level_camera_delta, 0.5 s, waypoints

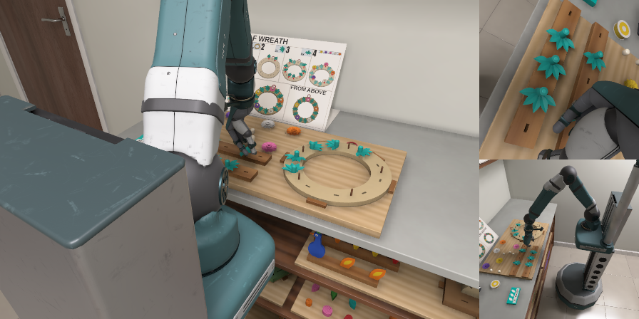R 8 504 797, 40 85 -34, -49 51 71, 15, tips 15 26 125, 15 69 126, 6 44 74. Base. Camera 595, -2 56 83, 100 3 0

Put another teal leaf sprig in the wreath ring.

R455500509527580520499t500499500i500500500m500500500 B500500500
